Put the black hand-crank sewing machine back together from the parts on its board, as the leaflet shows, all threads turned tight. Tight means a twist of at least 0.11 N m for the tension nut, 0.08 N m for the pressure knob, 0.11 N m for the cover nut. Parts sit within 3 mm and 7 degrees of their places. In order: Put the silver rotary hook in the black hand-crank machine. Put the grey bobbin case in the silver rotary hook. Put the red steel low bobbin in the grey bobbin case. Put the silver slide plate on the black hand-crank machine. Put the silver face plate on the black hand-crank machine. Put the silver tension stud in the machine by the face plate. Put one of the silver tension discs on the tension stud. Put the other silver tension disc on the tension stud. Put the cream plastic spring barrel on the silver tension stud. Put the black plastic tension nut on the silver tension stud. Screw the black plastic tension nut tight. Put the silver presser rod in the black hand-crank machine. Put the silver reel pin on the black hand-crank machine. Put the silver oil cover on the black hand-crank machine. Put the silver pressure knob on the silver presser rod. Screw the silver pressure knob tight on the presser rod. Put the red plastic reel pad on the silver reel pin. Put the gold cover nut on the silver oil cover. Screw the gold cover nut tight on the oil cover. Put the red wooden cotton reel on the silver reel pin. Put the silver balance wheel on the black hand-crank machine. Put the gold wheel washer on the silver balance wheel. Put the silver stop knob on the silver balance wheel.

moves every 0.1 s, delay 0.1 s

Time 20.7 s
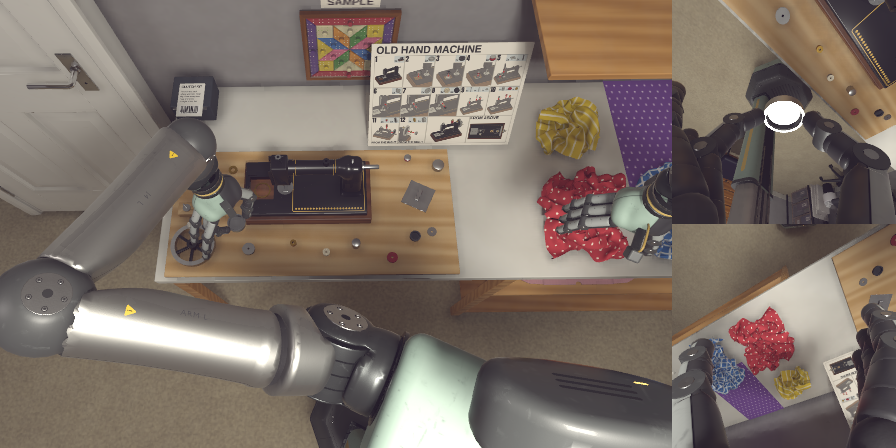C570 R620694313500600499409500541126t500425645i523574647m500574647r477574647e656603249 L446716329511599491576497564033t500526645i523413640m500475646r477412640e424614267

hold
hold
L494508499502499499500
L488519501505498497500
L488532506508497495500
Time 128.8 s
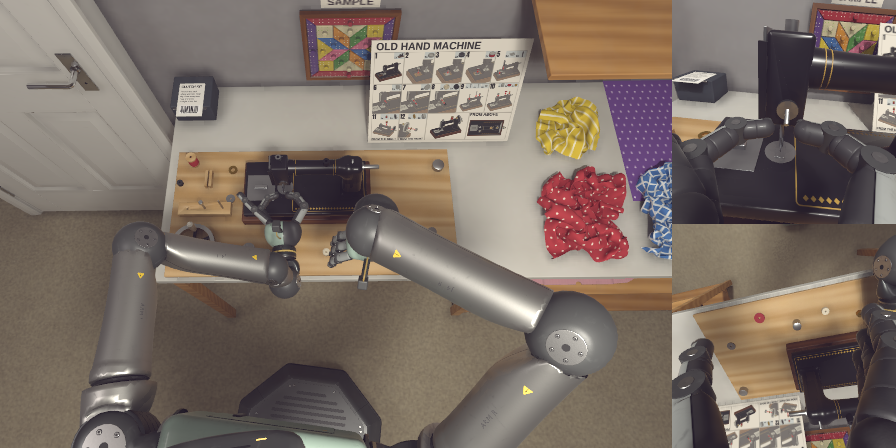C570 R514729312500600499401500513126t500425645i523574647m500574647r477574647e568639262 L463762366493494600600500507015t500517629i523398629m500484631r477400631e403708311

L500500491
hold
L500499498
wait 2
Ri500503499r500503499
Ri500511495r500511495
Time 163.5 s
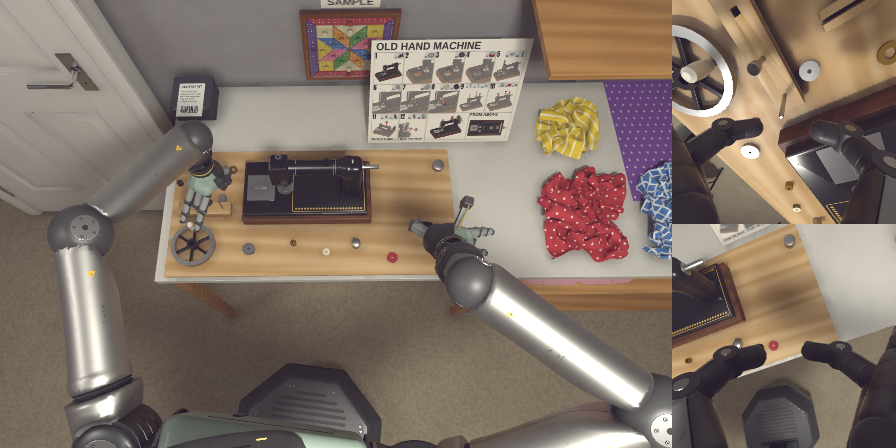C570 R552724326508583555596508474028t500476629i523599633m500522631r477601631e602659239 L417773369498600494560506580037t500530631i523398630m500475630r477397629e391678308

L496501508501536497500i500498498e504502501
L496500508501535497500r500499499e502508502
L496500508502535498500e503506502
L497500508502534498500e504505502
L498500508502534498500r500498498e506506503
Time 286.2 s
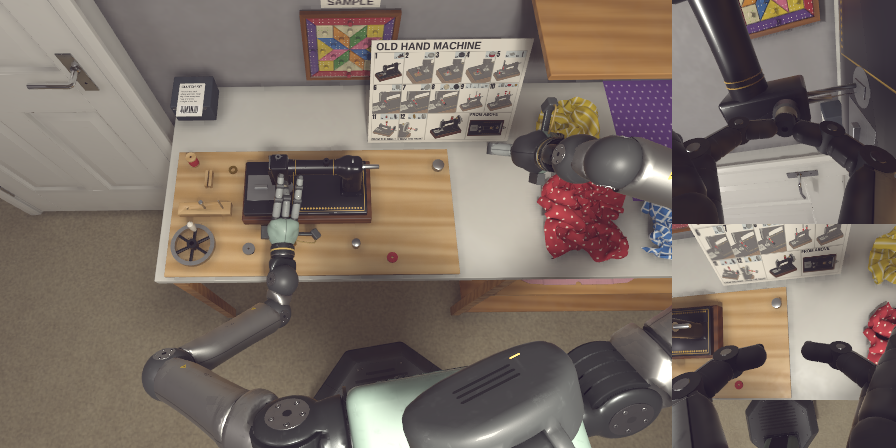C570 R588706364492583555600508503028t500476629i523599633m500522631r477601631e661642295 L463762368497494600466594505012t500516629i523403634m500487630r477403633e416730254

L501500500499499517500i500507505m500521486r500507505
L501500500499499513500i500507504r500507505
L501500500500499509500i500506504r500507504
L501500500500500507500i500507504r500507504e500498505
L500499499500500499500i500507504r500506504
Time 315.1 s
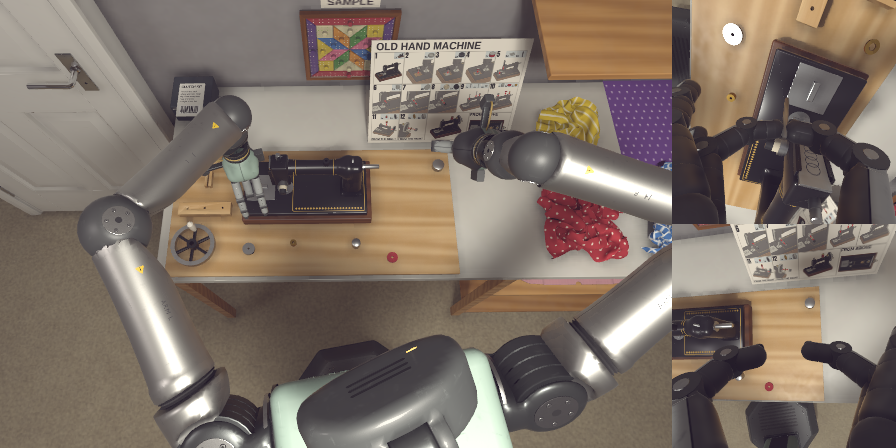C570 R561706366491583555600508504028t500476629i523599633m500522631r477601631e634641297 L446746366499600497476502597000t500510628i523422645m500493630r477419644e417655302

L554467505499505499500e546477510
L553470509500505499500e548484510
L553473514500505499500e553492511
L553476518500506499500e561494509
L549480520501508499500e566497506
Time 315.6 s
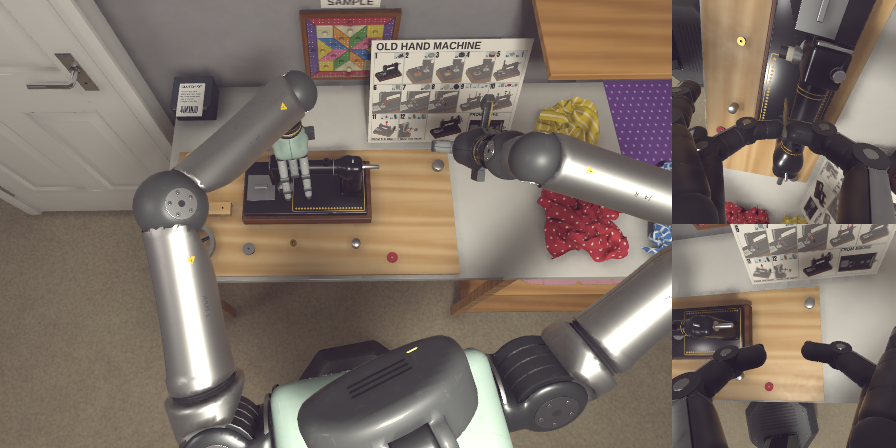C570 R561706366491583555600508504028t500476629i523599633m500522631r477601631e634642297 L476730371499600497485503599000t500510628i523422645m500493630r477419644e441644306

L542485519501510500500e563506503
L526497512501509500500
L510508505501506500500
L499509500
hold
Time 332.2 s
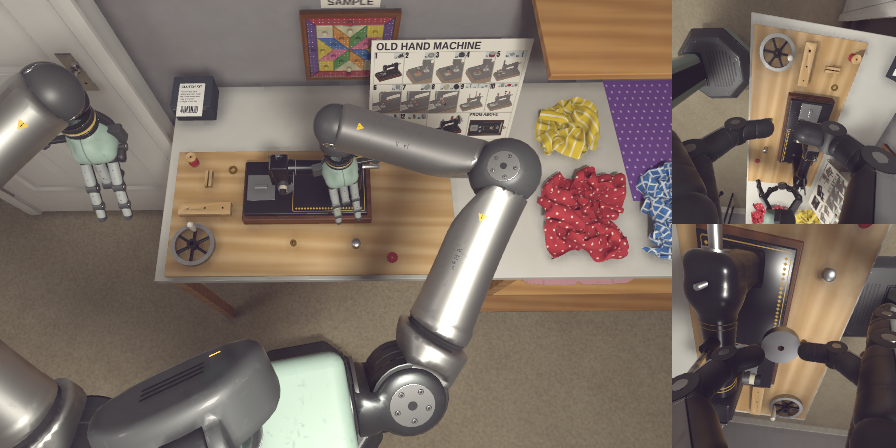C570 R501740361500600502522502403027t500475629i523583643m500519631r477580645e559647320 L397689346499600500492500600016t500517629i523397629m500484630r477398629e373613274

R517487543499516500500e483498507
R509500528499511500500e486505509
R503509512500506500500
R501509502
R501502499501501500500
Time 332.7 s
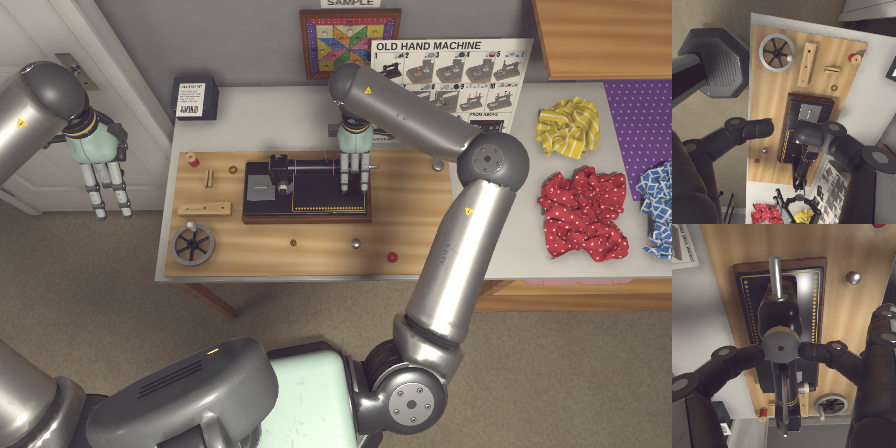C570 R508739377500600500501500400027t500475629i523583643m500519631r477580645e555646322 L396689347499600500492500600016t500517629i523397629m500484630r477398629e373613274

hold
hold
hold
hold
R499500498
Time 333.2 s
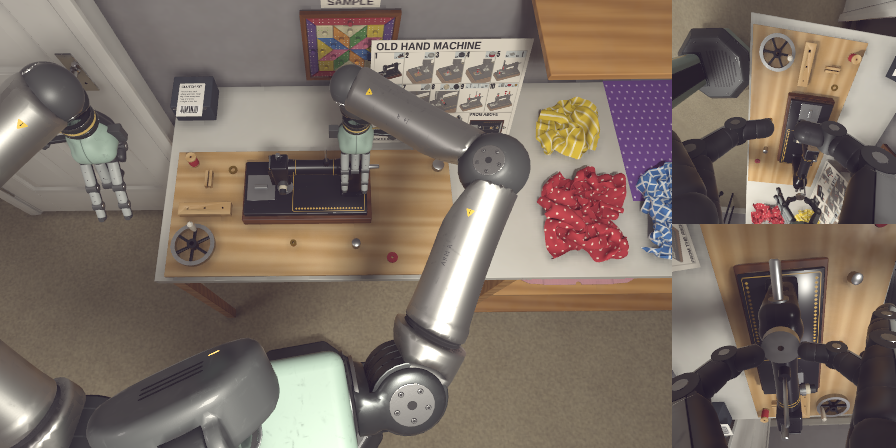C570 R508739377500600500501500400027t500475629i523583643m500519631r477580645e555647322 L397689347499600500492500600016t500517629i523397629m500484630r477398629e373613274

R498500498
hold
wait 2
R500500499
R500502499500500501500
R500503500
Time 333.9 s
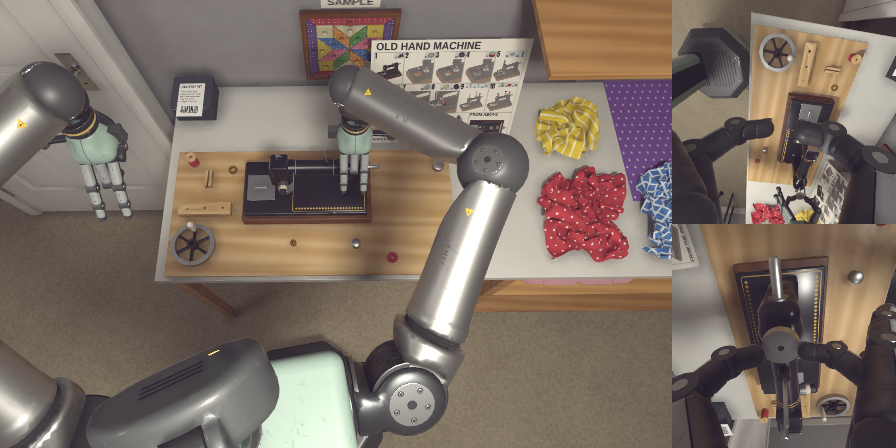C570 R508740377500600500501500400027t500475629i523583643m500519631r477580645e555647322 L397689346499600500492500600016t500517629i523397629m500484630r477398629e373613274

R499504500501500501500
R499504500501500501500
R500504499
R500503499
R500502498
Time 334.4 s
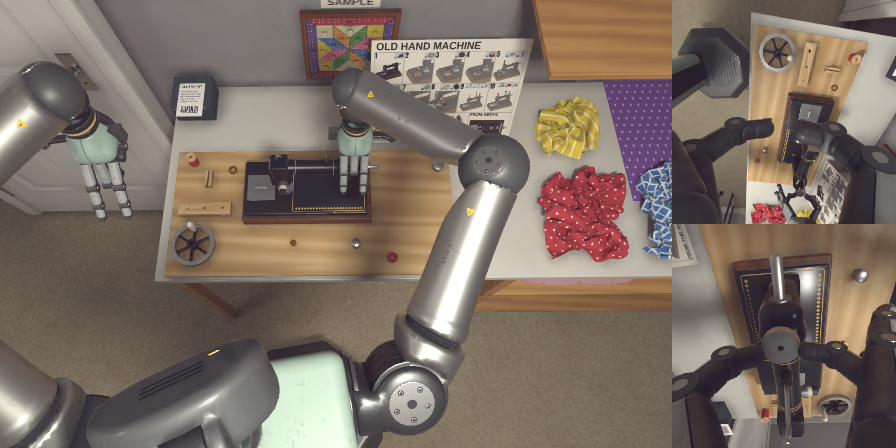C570 R508742377498600501501501400027t500475629i523583643m500519631r477580645e556649322 L397689347499600500492500600016t500517629i523397629m500484630r477398629e373613274

R500501498
R500501499
R500501499
R500501499
R500502499m500489495r500499500
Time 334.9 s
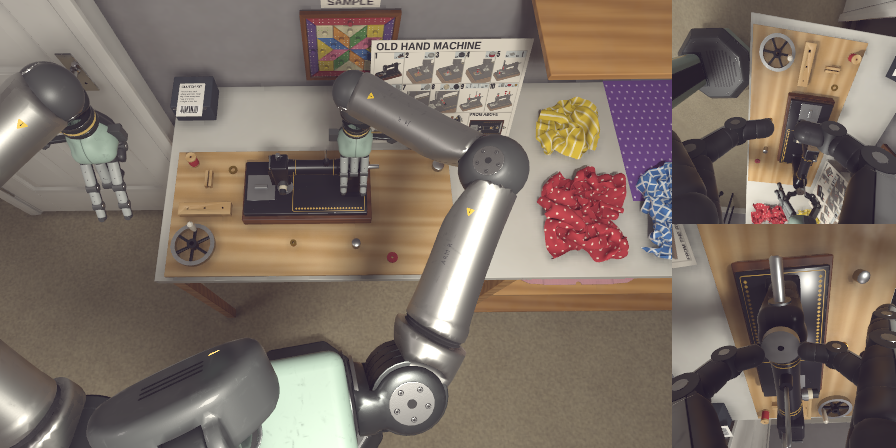C570 R508744377498600501501501400027t500475629i523583643m500519631r477580645e556649322 L397689346499600500492500600016t500517629i523397629m500484630r477398629e373613274

R500503498
R500504498
R499504499
R499503499
R500502499
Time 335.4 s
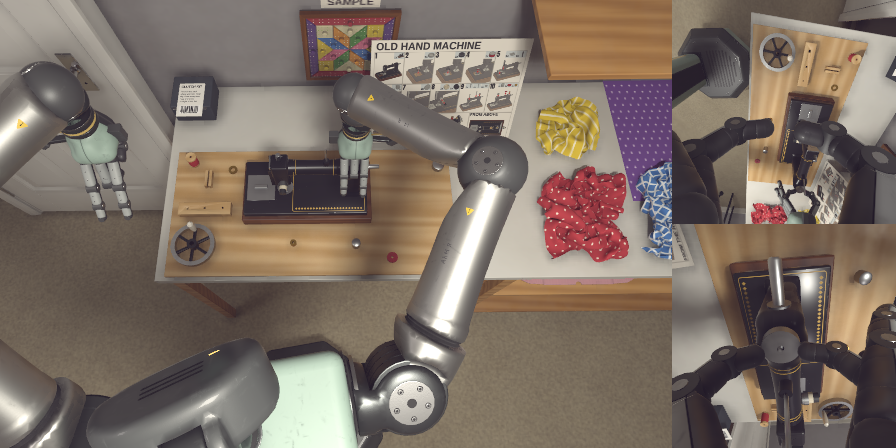C570 R508746377498600501501501400027t500475629i523583643m500519631r477579645e556651323 L397689346499600500492500600016t500517629i523397629m500484630r477398629e373613274

R500501498
R500501498
R500501499
R500502499
R500503499
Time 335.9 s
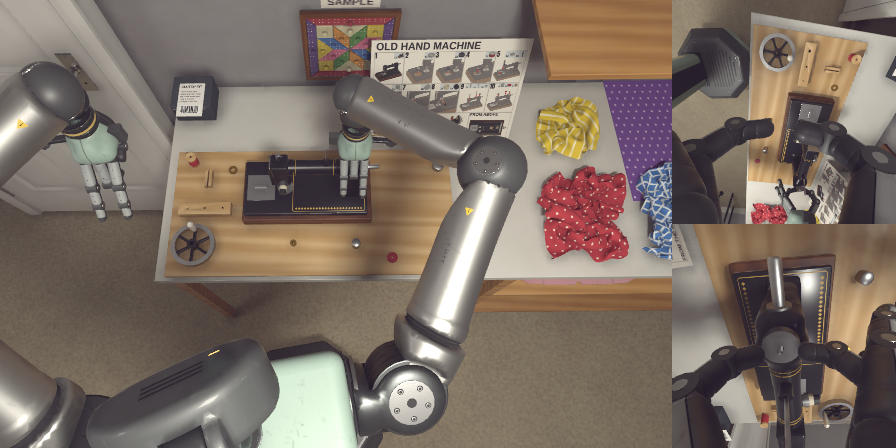C570 R508747377498600501501501400027t500475629i523583643m500519631r477579645e556651323 L397689346499600500492500600016t500517629i523397629m500484630r477398629e373613274

R500499499
hold
hold
hold
hold
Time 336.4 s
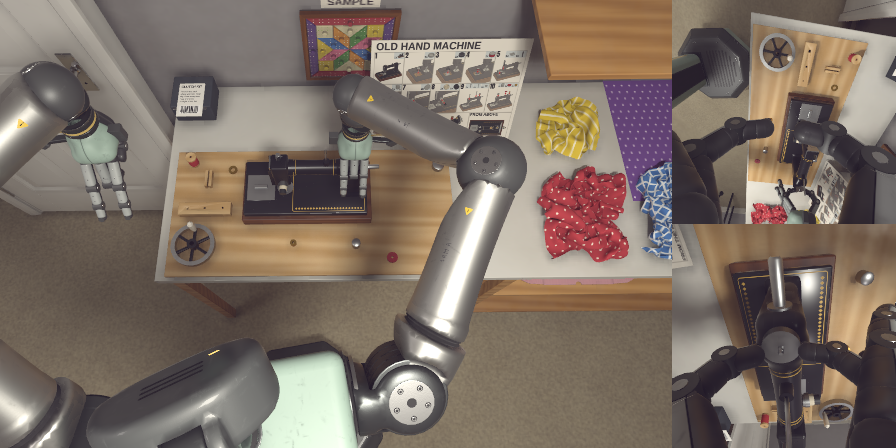C570 R508747377498600501501501400027t500475629i523583643m500519631r477579645e556651323 L397689347499600500492500600016t500517629i523397629m500484630r477398629e373613274

hold
Rt500505498i500503498m500494498r500499500
Rt500501500i500501500m500499500r500499500
Rt500499500m500501500r500501500
Rr500501500
Rt500498500m500502500
Rt500498500i500499501m500502500
Rt500496500i500509494m500506500r500511494
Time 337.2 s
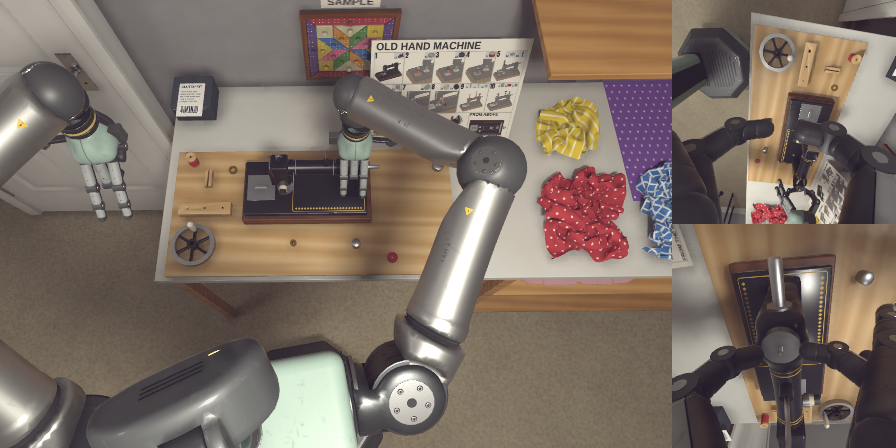C570 R508747377498600501501501400029t500474629i523584643m500520631r477579645e556651323 L397689347499600500492500600016t500517629i523397629m500484630r477398629e373613274

Ri500513491m500506500r500515491
Rt500499500i500510493r500516490
Ri500512491r500513491
Ri500508493r500510493
Rr500507495
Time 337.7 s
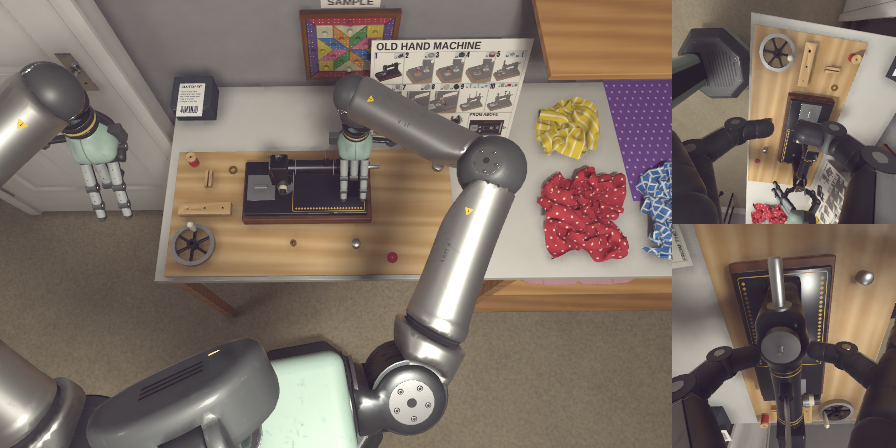C570 R508747377498600501501501400038t500471629i523598633m500526631r477599632e556651323 L397689346499600500492500600016t500517629i523397629m500484630r477398629e373613274

R500497498i500504496
R500492498
R499487499r500501499
R499485499
R500486499
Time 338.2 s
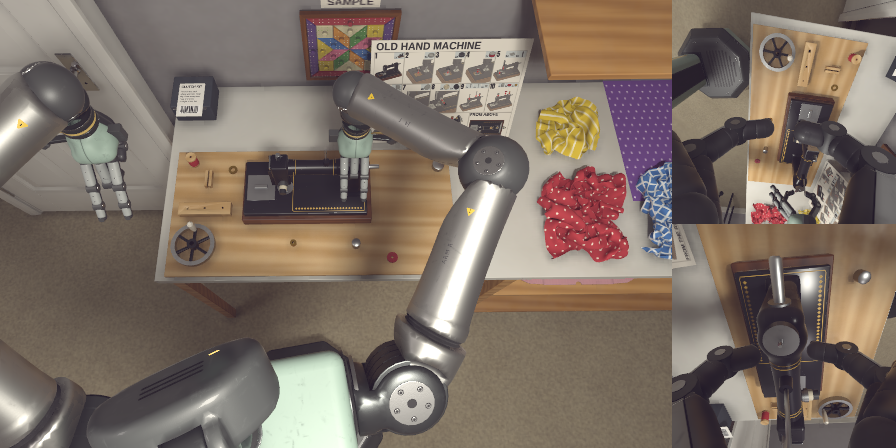C570 R508743377498600501501501400037t500472629i523602629m500527631r477602630e556650323 L397689346499600500492500600016t500517629i523397629m500484630r477398629e373613274

R500488499
R500490499
hold
hold
hold
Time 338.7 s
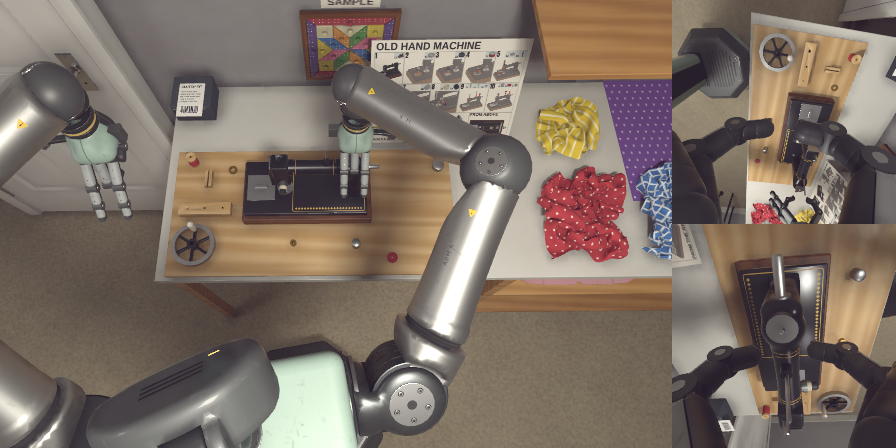C570 R508739377498600501501501400037t500472629i523602629m500527631r477602629e556647322 L397689346499600500492500600016t500517629i523397629m500484630r477398629e373613274

hold
hold
R500499498
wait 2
R499501488500503500500t500502500m500499500
R498504475500507500500t500502499i500499501m500496498r500499501
R498509463500512500500t500501500i500501500m500499500r500500499
R499516455500517500500
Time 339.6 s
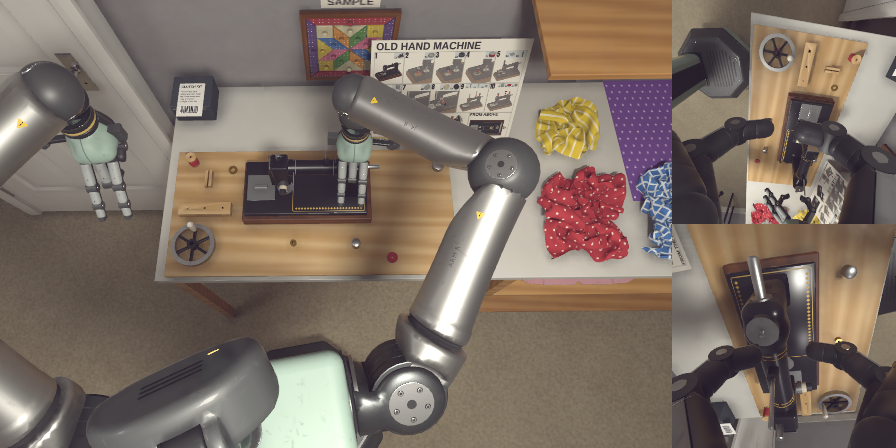C570 R507741370498600501493501400034t500473629i523602629m500525630r477602630e559648320 L397689347500600500492500600016t500517629i523397629m500484630r477398629e373613274

R500527456500521500500m500501500r500501499e517514496
R501537459500524499500e512519500
R504544467499525499500e508522503
R505549472499525499500
R506549475499523500500
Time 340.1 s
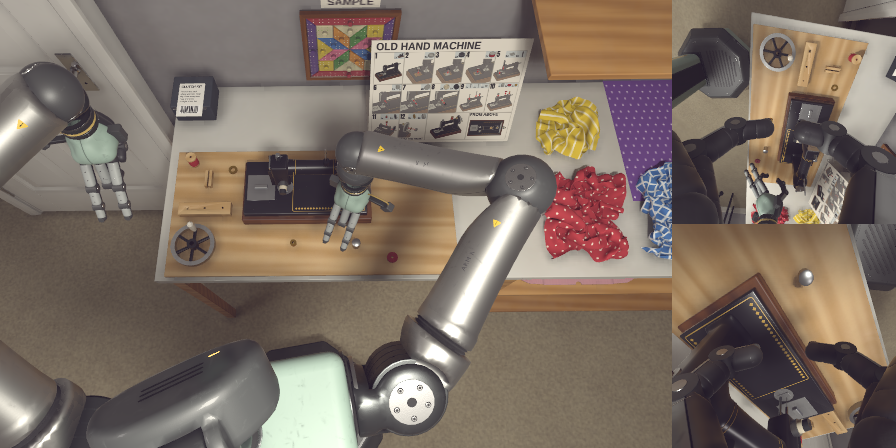C570 R508759349500600501453501412035t500473629i523603629m500525630r477603629e568657318 L397689346499600500492500600016t500517629i523397629m500484630r477398629e373613274

R506548475499520500500
R505542480499515501500
R503535486499509501500
R502526493e498514503
R500519497500501500500e495509504
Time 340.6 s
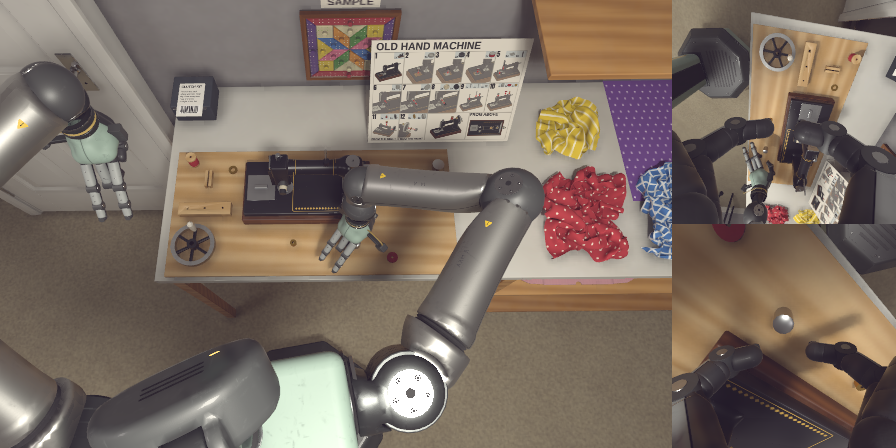C570 R510782339500600499430499429035t500473629i523603629m500525630r477603629e570671320 L397689346499600500492500600016t500517629i523397629m500484630r477398629e373613274

R499509500e496505503
R500502499e499502501
hold
hold
R499505499
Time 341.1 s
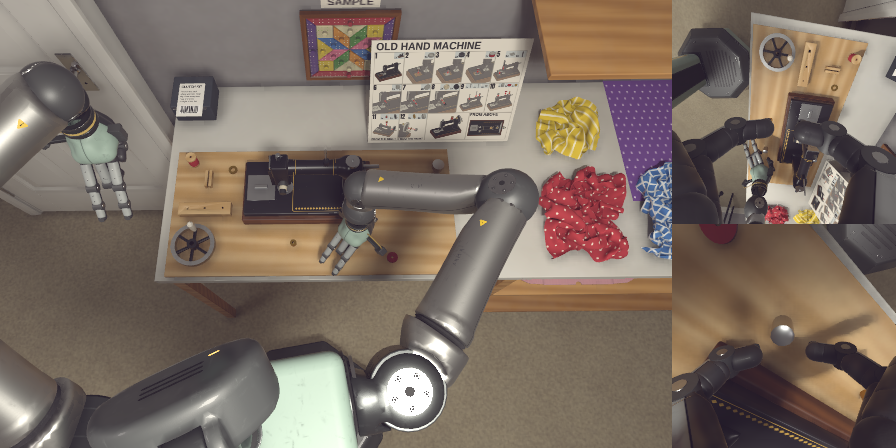C570 R511786339500600499430500429035t500473629i523603629m500525630r477603629e569674321 L397689346499600500492500600016t500517629i523397629m500484630r477398629e373613274

R499512499501500501500
R499515499
R500515499e501517501
R500513499e499516500
R500512499e498512501
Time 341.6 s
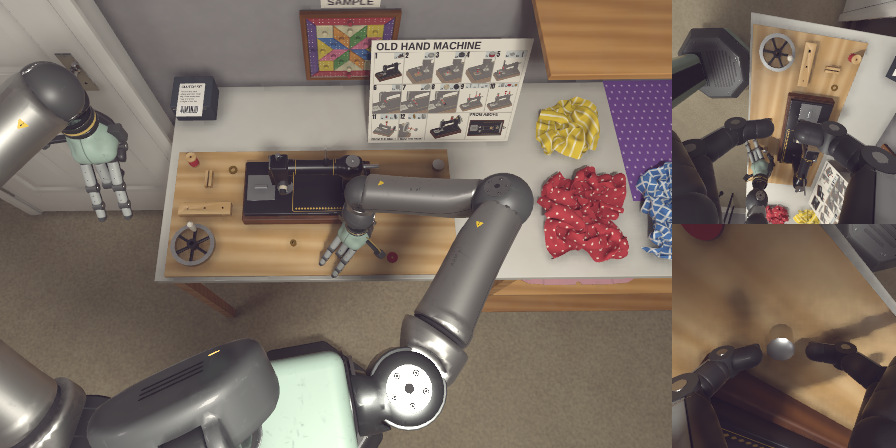C570 R510793339499600500430499429035t500473629i523603629m500525630r477603629e569678322 L397689347499600500492500600016t500517629i523397629m500484630r477398629e373613274

R500507499
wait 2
R499499499
Rt500502499m500499500
Rt500505499m500495500
Rt500505500
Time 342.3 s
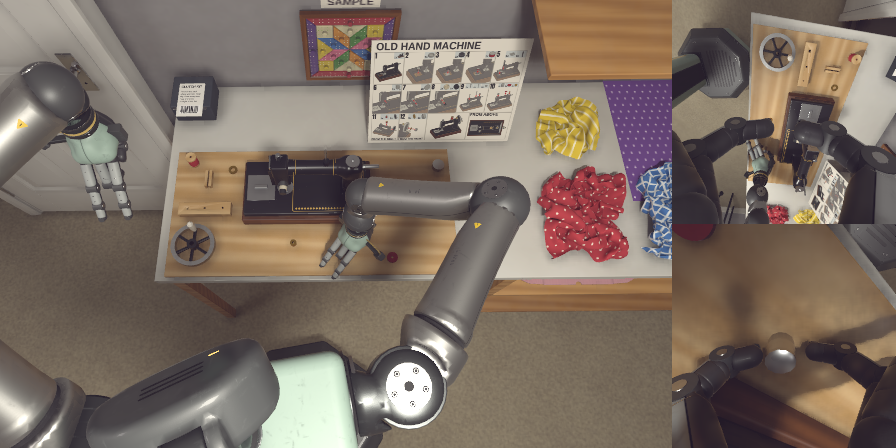C570 R510796339499600500430500429034t500474629i523603629m500525630r477603629e569682322 L397689346499600500492500600016t500517629i523397629m500484630r477398629e373613274

R499499499m500495500
Rt500503500m500495500
Rt500497500m500495500
Rt500497500m500495501
Rm500495500
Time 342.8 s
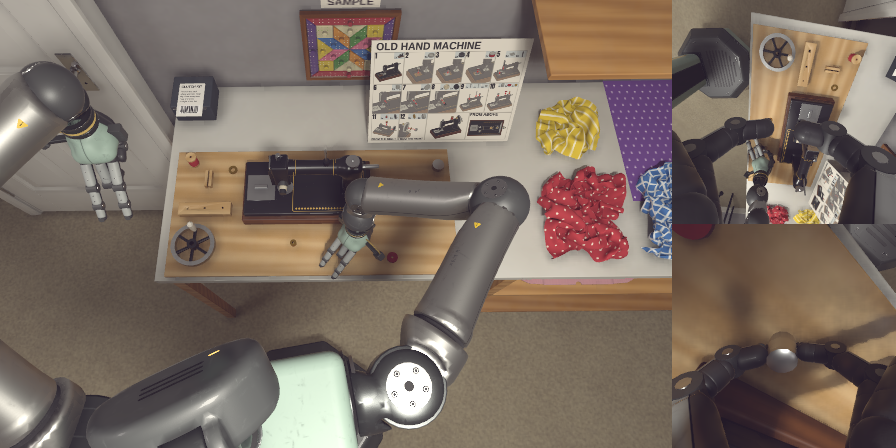C570 R510796339499600500430499429023t500477629i523603629m500517630r477603629e569682322 L397689347499600500492500600016t500517629i523397629m500484630r477398629e373613274

Rm500498500
Rt500505499i500498501m500496498r500499501
Rt500508497i500495504m500493496r500494505
Ri500494505
Rt500505499i500494505m500495498r500494505
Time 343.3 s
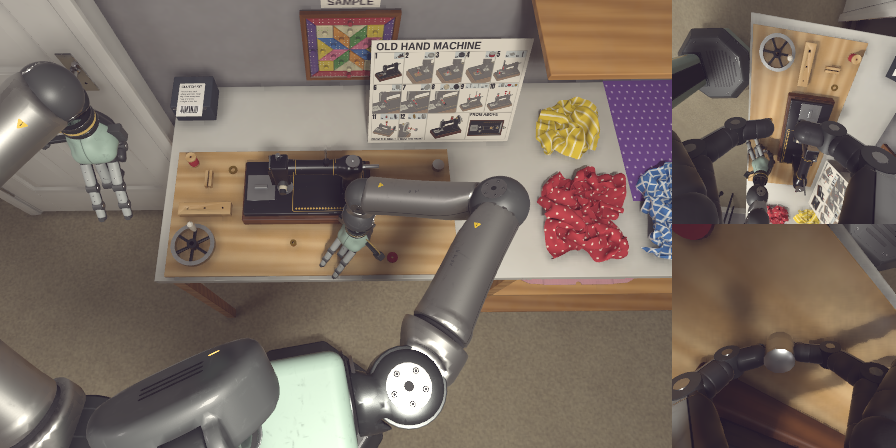C570 R510796339499600500430500429019t500478629i523600631m500514630r477600631e569682322 L397689347499600500492500600016t500517629i523397629m500484630r477398629e373613274

Rt500504499i500494505m500494497r500494505
Ri500494505r500494505
Ri500493504r500493505
Ri500493504m500493497r500493504
Rt500505498i500493504r500494504
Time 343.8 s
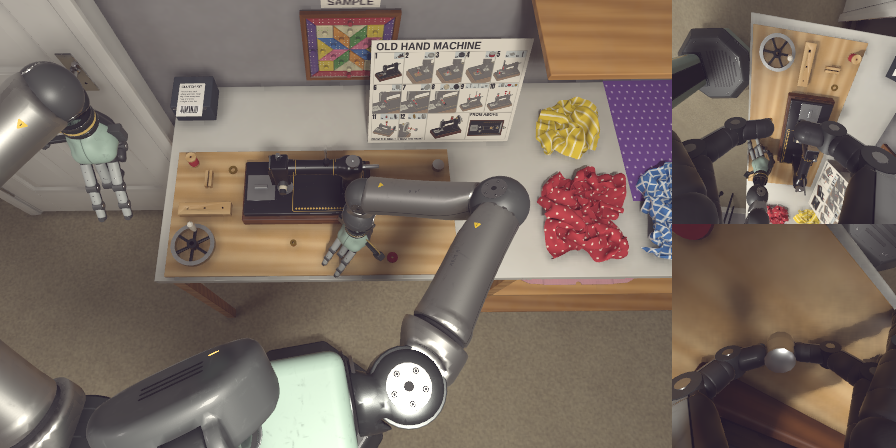C570 R510796339499600500430499429019t500478629i523592637m500514630r477592638e569682322 L397689346499600500492500600016t500517629i523397629m500484630r477398629e373613274

Rt500506498i500493504m500492496r500493504
Rt500506497i500493504m500491495r500493504
Rt500507497m500489494
Ri500493504r500493504
Ri500493504r500493504
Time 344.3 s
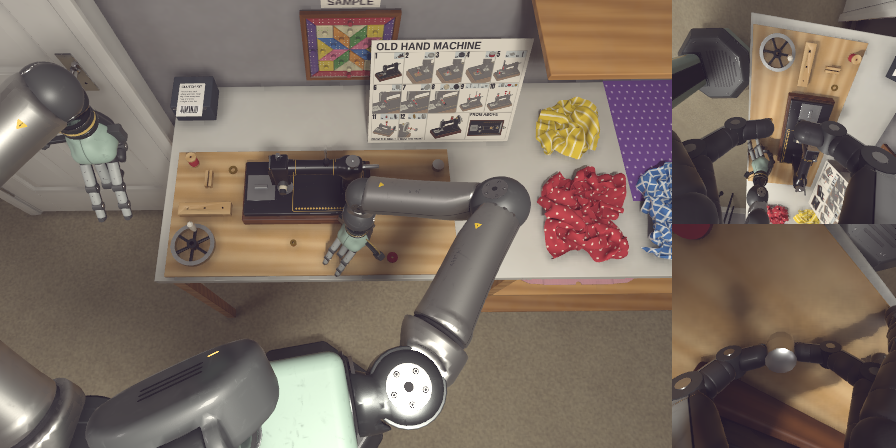C570 R510795339499600499430498429018t500479629i523589639m500514630r477588640e569681321 L397689346499600500492500600016t500517629i523397629m500484630r477398629e373613274

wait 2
R501494500
R501487500
R500480499i500493503r500495503
R499474499501498499500
R495467502501488499500
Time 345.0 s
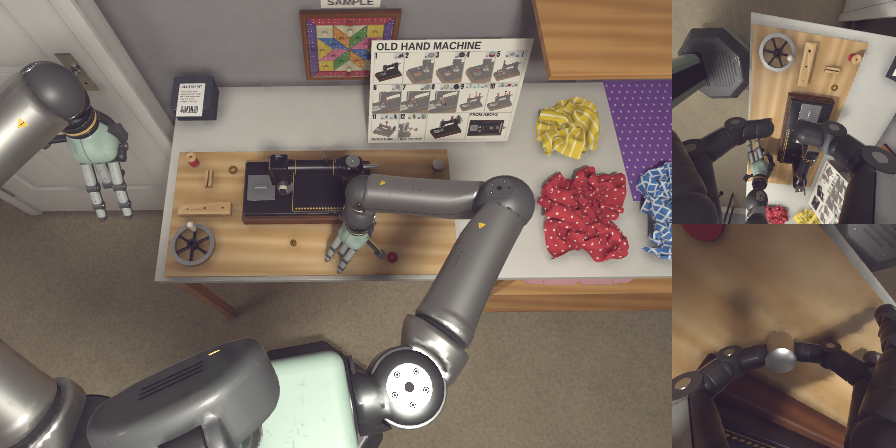C570 R510791339499600500430499429018t500479629i523582643m500514630r477582644e570679321 L397689347499600500492500600016t500517629i523397629m500484630r477398629e373613274

R488461507501478499500
R478458514500472498500e479472510
R470456521500469498500e467470514
R466456525500468498500e465471513
R464458525499468498500e461473512
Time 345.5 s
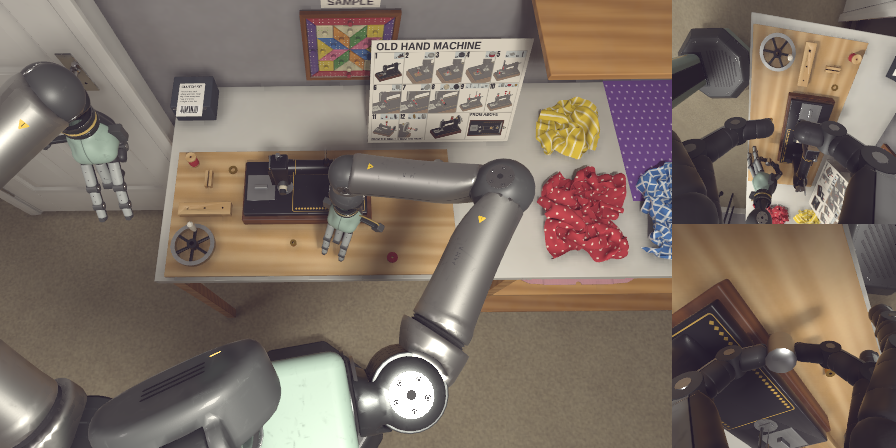C570 R502770346501600501464501407018t500479629i523579644m500514630r477580645e564666324 L397689346499600500492500600016t500517629i523397629m500484630r477398629e373613274

R464459525498467498500e458473510
R464460525498466499500e456473507
R463460525498465499500e451468503
R463460527498464499500e447465498
R464461529499464500500
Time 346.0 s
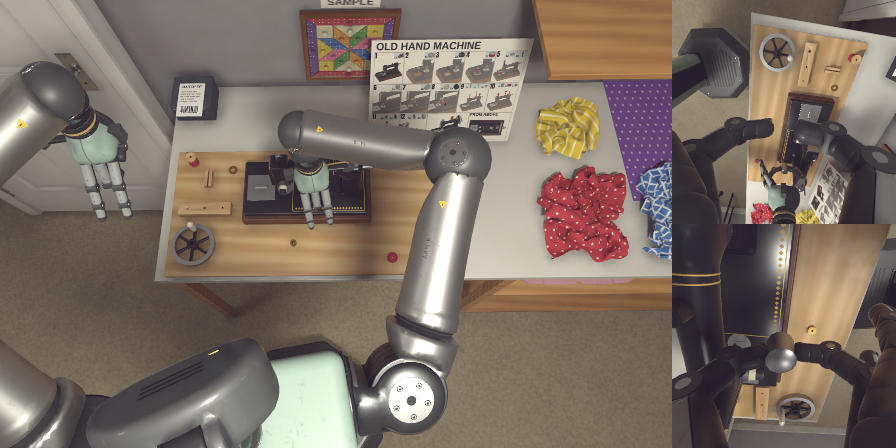C570 R482749360503600499526498403018t500479629i523579644m500514630r477580645e541650328 L397689347499600500492500600016t500517629i523397629m500484630r477398629e373613274

R465461530499464500500
R469466528500466500500
R474474526501471501500
R484490517501481501500
R493505507501491500500
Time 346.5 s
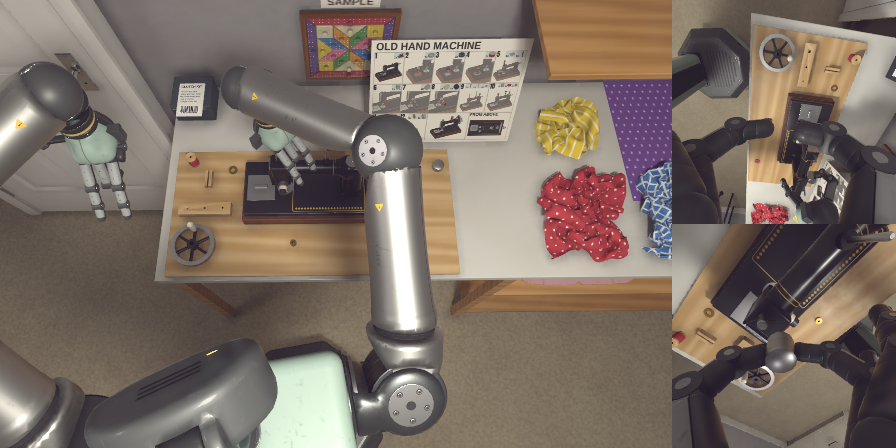C570 R465730377504600499578496437018t500479629i523579644m500514630r477580645e515639325 L396689346500600500492500600016t500517629i523397629m500484630r477398629e373613274

R499508501
hold
hold
hold
R501499499
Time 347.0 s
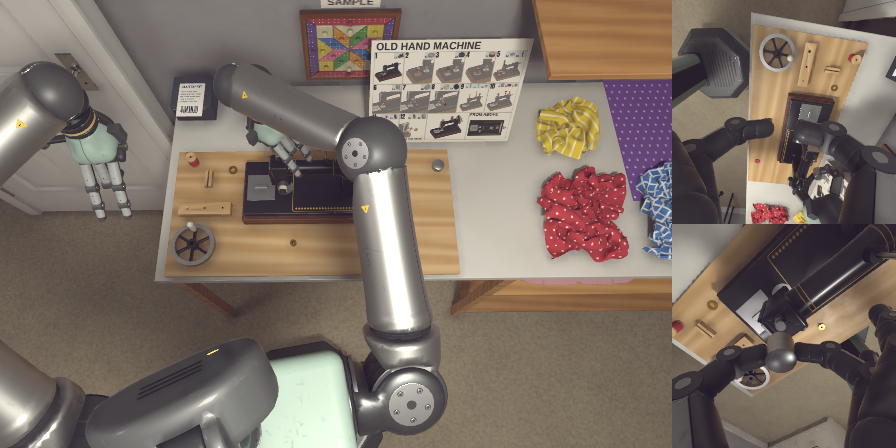C570 R463732379504600500582497444018t500479629i523579644m500514630r477580645e511641325 L396689347500600500492500600016t500517629i523397629m500484630r477398629e373613274

hold
R501501499
R501503499
R502504499499500500500
R502504498
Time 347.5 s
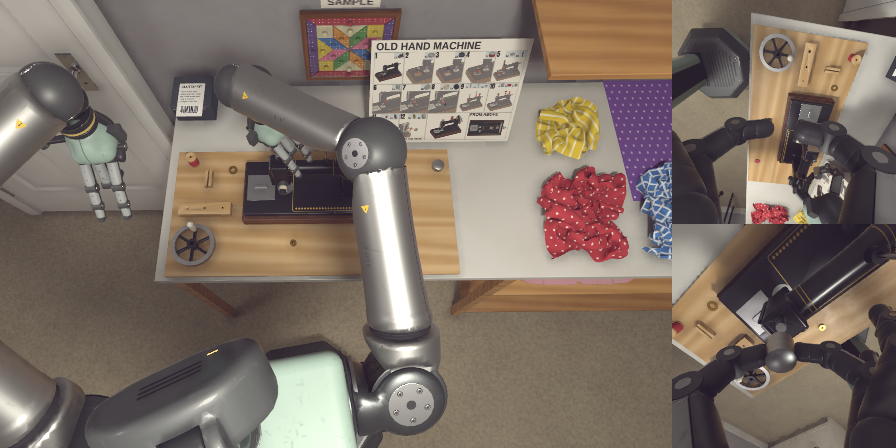C570 R463733379504600500582497443018t500479629i523579644m500514630r477580645e511641325 L396689346500600500492500600016t500517629i523397629m500484630r477398629e373613274

R501505498
R501505499
R501504499499500500500
R501504499
R501505499
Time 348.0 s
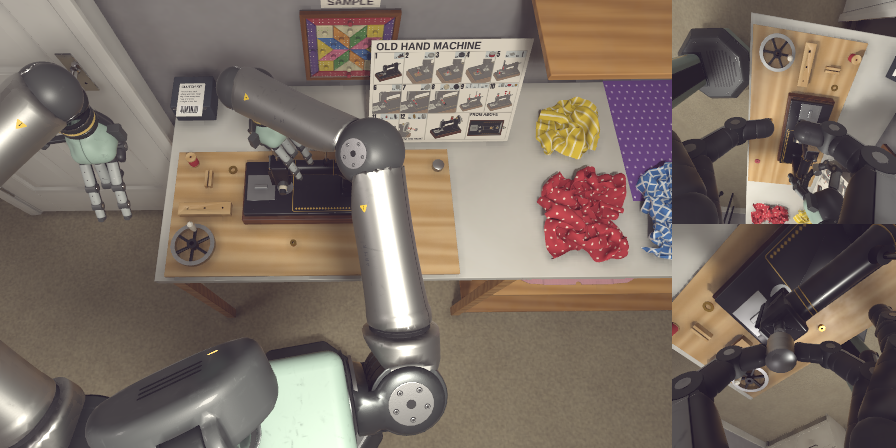C570 R463736379504600498582496444018t500479629i523579644m500514630r477580645e511643326 L396689346500600500492500600016t500517629i523397629m500484630r477398629e373613274

R501505499
R501504499
R501504499499500501500
R501504499
R501503498500500500500
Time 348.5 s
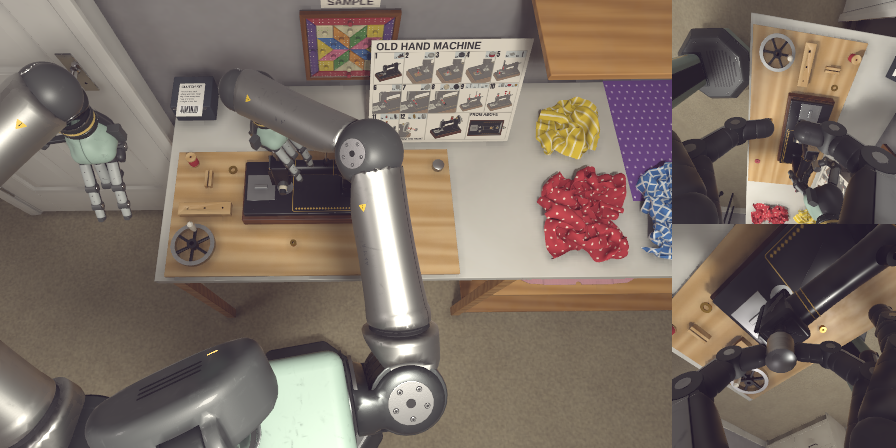C570 R463739379503600497582496444018t500479629i523579644m500514630r477580645e511645327 L396689346500600500492500600016t500517629i523397629m500484630r477398629e373613274

R501501498
R501501498
R501501499
R501502499
hold
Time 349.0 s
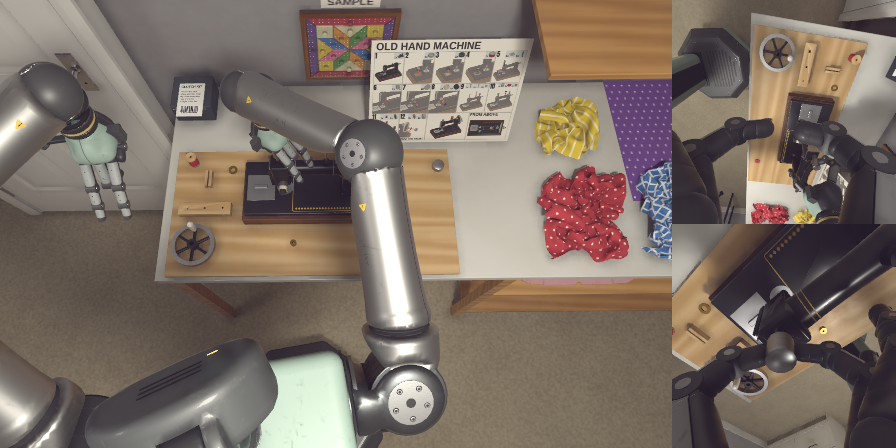C570 R463740379503600497582496444018t500479629i523579644m500514630r477580645e511646327 L396689346500600500492500600016t500517629i523397629m500484630r477398629e373613274

R501502498
hold
R501501499
R501502499
hold
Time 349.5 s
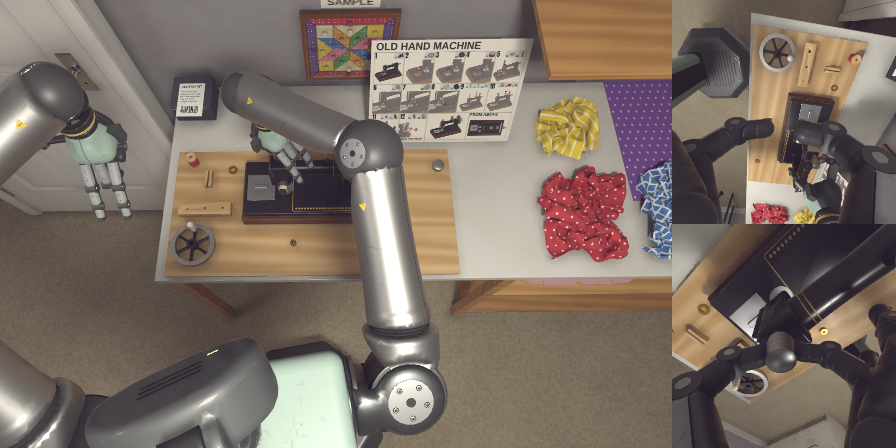C570 R463742379503600497582496444018t500479629i523579644m500514630r477580645e511646327 L396689346500600500492500600016t500517629i523397629m500484630r477398629e373613274

R500501499
R500501499
R501502498
R501502498
R501501499
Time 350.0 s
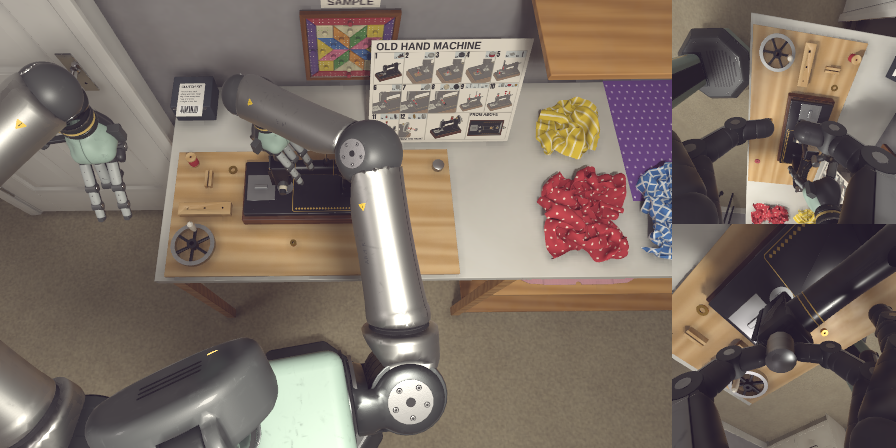C570 R463743379504600497582495444018t500479629i523579644m500514630r477580645e511647328 L396689346500600500492500600016t500517629i523397629m500484630r477398629e373613274

R501501499
R501501499
R501502498
R501501499
R501502499
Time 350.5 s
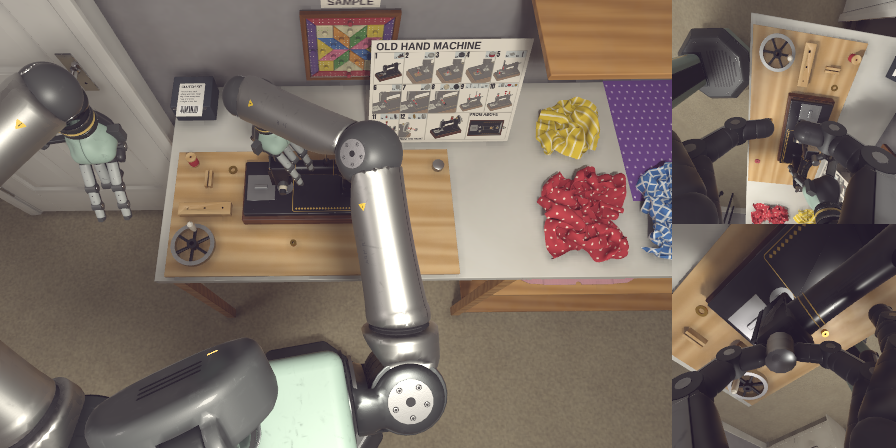C570 R463744379503600497582496444018t500479629i523579644m500514630r477580645e511648328 L396689346500600500492500600016t500517629i523397629m500484630r477398629e373613274

hold
R501499499t500505498i500499501r500501499
hold
hold
Rr500498501
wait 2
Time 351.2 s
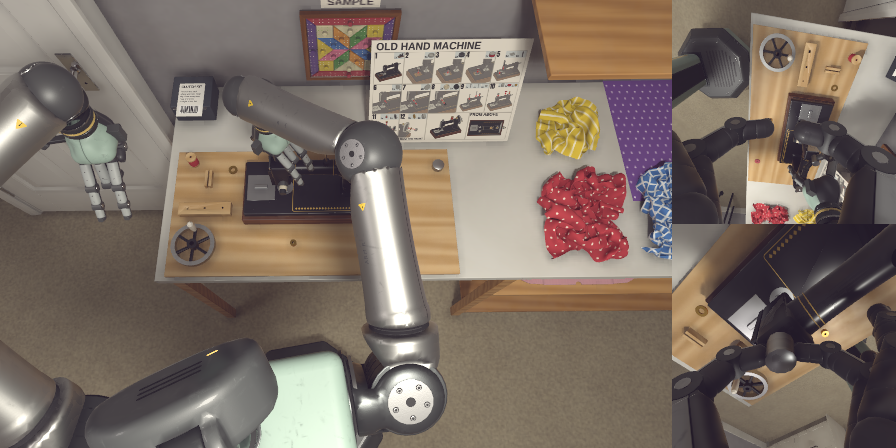C570 R463744379504600497582496444018t500479629i523578645m500514630r477580644e511648328 L396689346500600500492500600016t500517629i523397629m500484630r477398629e373613274

R501500498500511500500
R500500498501523500500
R500500498501536499500
R500500498501545499500
R500499498502550499500e498509503
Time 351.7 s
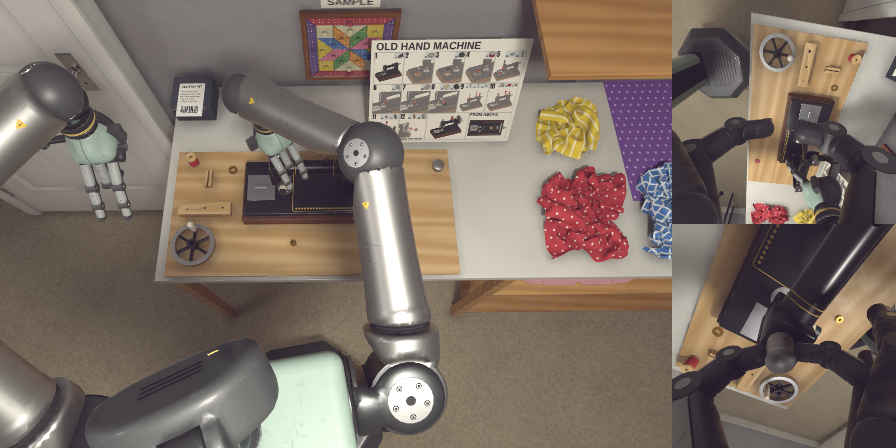C570 R463744379503600497553496416018t500478629i523578645m500514630r477578645e512650329 L396689346500600500492500600016t500517629i523397629m500484630r477398629e373613274

R500499498502551499500e496504501
R499499498502551499500e494501500
R499499499501551499500e494502500
R500500499501550499500e494505501
R500500499502551499500e493504501
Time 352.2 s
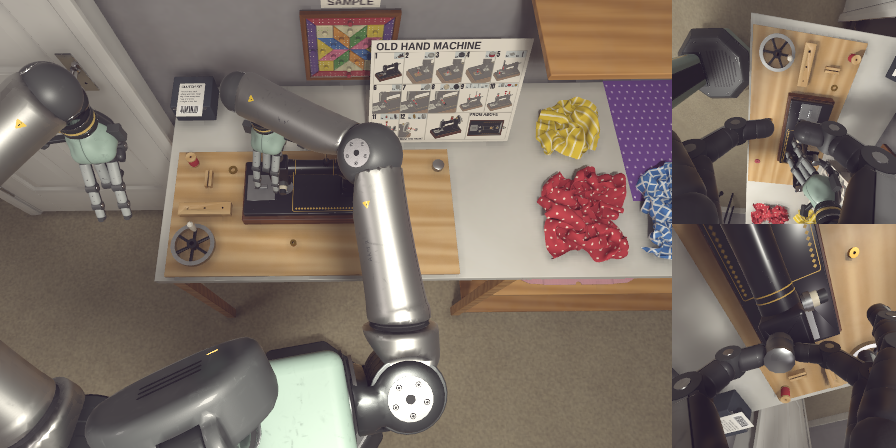C570 R462744379503600497462498408018t500478629i523578645m500514630r477578645e511652330 L396689346499600500492500600016t500517629i523397629m500484630r477398629e373613274

R500499499502550499500e493501500
R500499499502550499500e495502500
R500499500502550499500e495503500
R500499500502551499500e495503500
R501499499502550499500e495504501
